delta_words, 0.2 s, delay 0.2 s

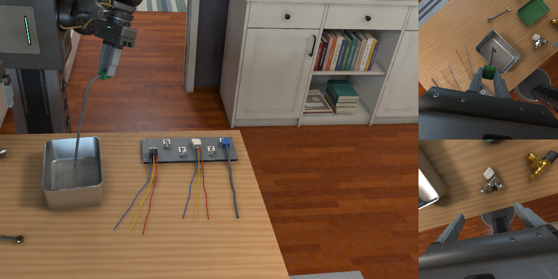R -571 731 1113, 0 100 0, -100 0 -6, 110. L -221 578 1065, -21 89 -39, -71 14 69, 25. Camera 913, 5 59 81, 100 -8 0

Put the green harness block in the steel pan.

R right 0 L right 26 down 17 near 16 tipaway 2 cw 1 tipright 1 close 25
